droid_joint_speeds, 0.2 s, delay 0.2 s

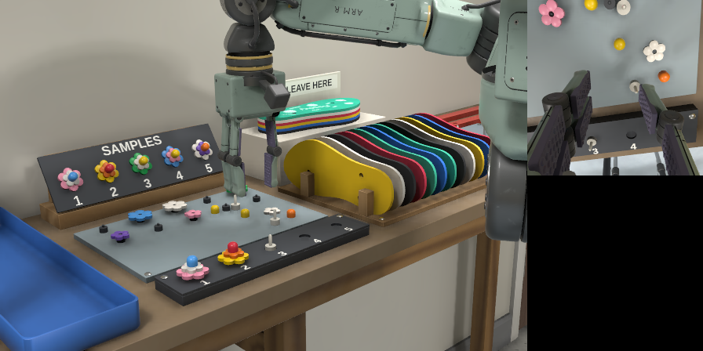R joints 55 104 -74 113 -71 99 -111, 650 28 71, 0 1 -100, -14 -99 -1, 45. Torso joints 543. Base. Camera -98 581 357, 76 -58 -29, -61 -79 -3

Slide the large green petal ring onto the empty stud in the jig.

[-0.21, -0.06, -0.17, -0.70, -0.21, 0.04, -0.60, 0.63, 0.000, 0.000, 0.000, 0.00]
